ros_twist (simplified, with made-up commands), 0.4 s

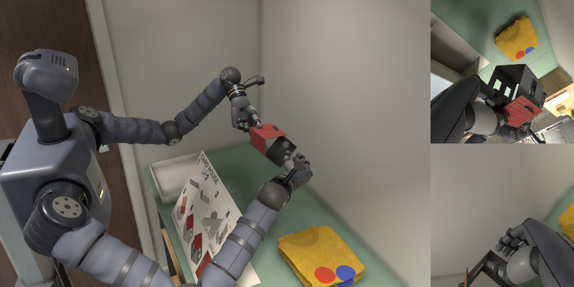R 676 -4 384, 13 98 12, 87 -6 -50, 16, tips 15 31 124, 22 62 125, 3 63 125, -13 63 122, -28 65 110. L 608 111 428, 17 -98 3, 3 4 100, 0, tips 14 -42 124, 21 -52 125, 6 -52 124, -10 -43 56, -22 -42 51. Camera 326 -862 993, 12 85 -52, 98 -18 -6

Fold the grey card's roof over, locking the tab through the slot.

right_twist: {linear: {x: 0.000, y: -0.002, z: -0.001}, angular: {x: 0.00, y: 0.00, z: 0.00}}
right_gripper: {position: 0.016}
right_thumb: {thumb_x: 0.000, thumb_y: 0.000, thumb_z: 0.000}
right_index: {index_x: 0.000, index_y: 0.000, index_z: 0.000}
right_middle: {middle_x: 0.000, middle_y: 0.000, middle_z: 0.000}
right_ring: {ring_x: 0.000, ring_y: 0.000, ring_z: 0.000}
right_little: {little_x: 0.000, little_y: 0.000, little_z: 0.000}
left_twist: {linear: {x: -0.003, y: 0.050, z: -0.190}, angular: {x: -0.17, y: 0.55, z: 0.24}}
left_gripper: {position: 0.000}
left_thumb: {thumb_x: 0.000, thumb_y: 0.000, thumb_z: 0.000}
left_index: {index_x: 0.000, index_y: 0.000, index_z: 0.000}
left_middle: {middle_x: 0.000, middle_y: 0.000, middle_z: 0.000}
left_ring: {ring_x: 0.000, ring_y: 0.000, ring_z: 0.000}
left_little: {little_x: 0.000, little_y: 0.000, little_z: 0.000}
